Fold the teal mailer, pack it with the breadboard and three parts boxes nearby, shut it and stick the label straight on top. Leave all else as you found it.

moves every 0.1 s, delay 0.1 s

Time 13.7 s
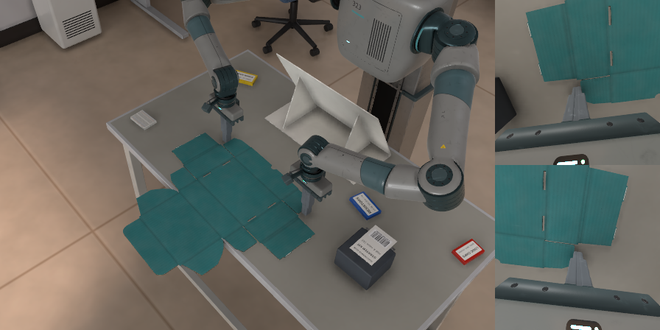C549 R481825561499600501437499577000e455727636 L545825484501600499436501577000e614737440

R505482495 L497482506
R507478494 L495478507
R508477492 L494477510
R509477491 L493477511
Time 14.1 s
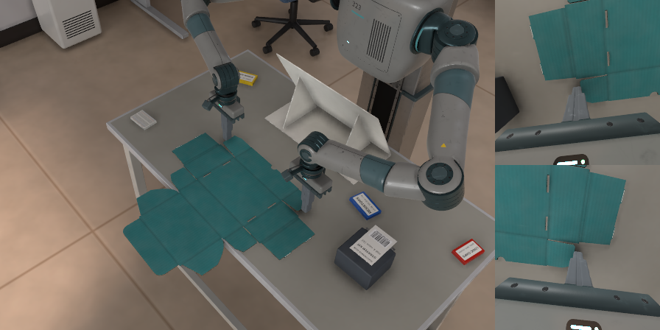C549 R482821561499600501436499577000e454725635 L545821485501600499436501577000e613735440

R510479489 L492479512
R508483491 L493483510
R499492501497500498500e500495509 L502493499502500503500
R490500512496500498500e501497526 L511501488503500504500
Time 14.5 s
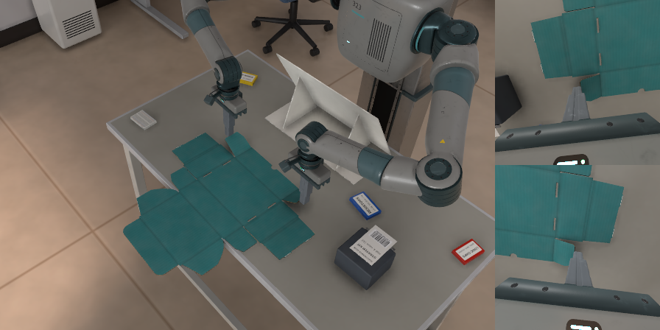C549 R484814558499600501436499577000e454722633 L543814487501600499436501577000e611731440

R488503515496500498500e502499526 L513503486
L509501491502500502500
R498500505
hold
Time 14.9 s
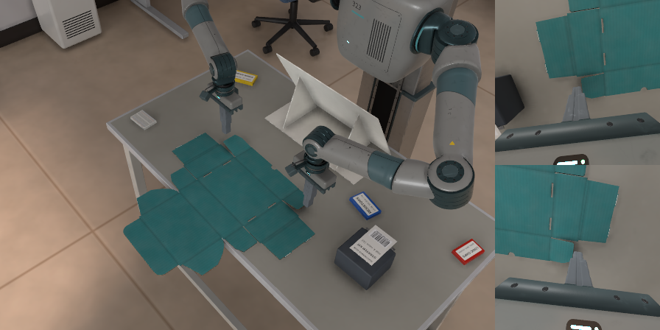C549 R481814562502600497436503577000e454722641 L545814484498600502436497577000e618731438

L501500499
hold
R492500506 L505500491
R476502514501500501500 L509502474499500499500
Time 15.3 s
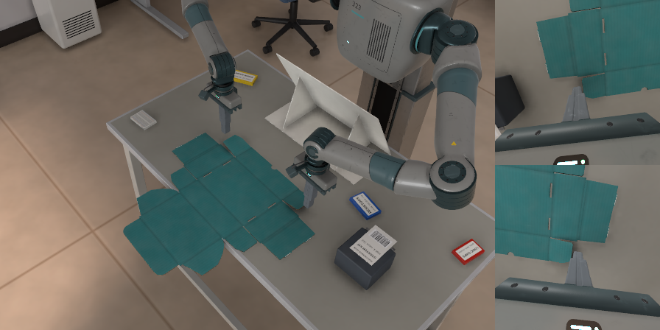C549 R481814562502600497436504577000e454722641 L546814484497600502436497577000e618731438

R460504520502500501500 L511504457498500498500
R450505520503500502500 L510505447
R446506513 L502506444498500498500
R445507501 L490507445
